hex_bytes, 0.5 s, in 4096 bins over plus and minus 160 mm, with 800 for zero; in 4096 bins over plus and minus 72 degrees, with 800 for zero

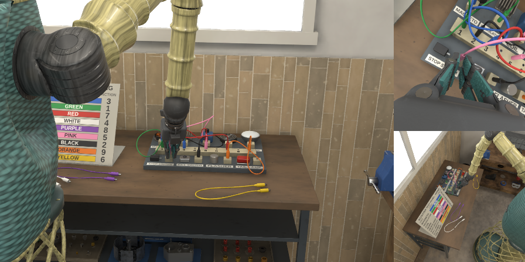R -81 705 1699, -11 86 49, 98 0 21, 11. Base. Camera 775, 1 35 94, 100 -2 0

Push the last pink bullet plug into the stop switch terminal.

7AC805890800800800FFF800800800
